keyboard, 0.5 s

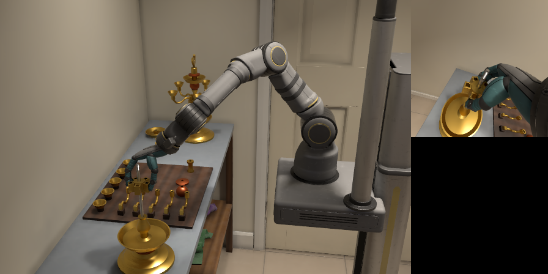R -183 611 1054, -18 91 -37, -91 -2 42, 49, tips 12 8 104, 20 71 106, 5 68 105. Base. Camera 857, -1 42 91, 100 2 0

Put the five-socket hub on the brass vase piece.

> f61 x15
